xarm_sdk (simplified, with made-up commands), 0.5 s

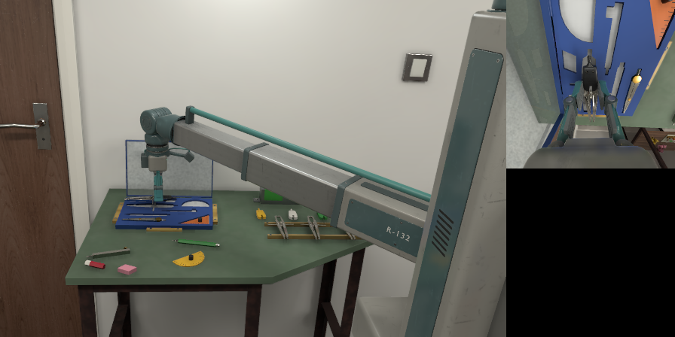R 690 657 54, 0 0 -100, -99 -11 0, 24. Camera -549 519 630, 93 -11 -36, -9 -99 6
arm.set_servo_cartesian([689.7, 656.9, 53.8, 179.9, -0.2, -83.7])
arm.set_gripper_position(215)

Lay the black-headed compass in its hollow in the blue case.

arm.set_servo_cartesian([695.1, 654.6, 44.3, 180.1, -0.1, -89.5])
arm.set_gripper_position(174)
